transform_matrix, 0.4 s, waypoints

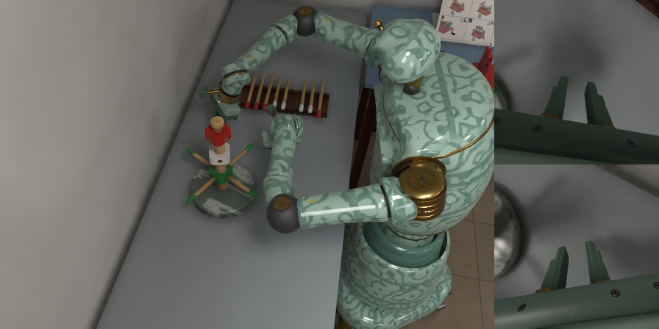R 653 -166 81, 31 13 -94, 52 -85 6, 25. L 455 -108 72, 14 -46 -88, -96 -28 0, 25. Base. Camera 440 926 1232, 7 -63 -77, -100 -9 -1
right matrix: 0.797 0.516 0.314 0.653 0.503 -0.855 0.129 -0.166 0.335 0.056 -0.941 0.081; gripper: 0.025
left matrix: 0.247 -0.959 0.140 0.455 -0.839 -0.284 -0.463 -0.108 0.484 -0.003 -0.875 0.072; gripper: 0.025
base: 0.000 0.000 0.000

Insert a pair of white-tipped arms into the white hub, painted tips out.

right matrix: 0.796 0.517 0.315 0.652 0.503 -0.854 0.130 -0.166 0.336 0.055 -0.940 0.082
left matrix: 0.247 -0.959 0.141 0.455 -0.840 -0.285 -0.462 -0.108 0.483 -0.004 -0.876 0.072
base: -0.024 0.001 -0.219
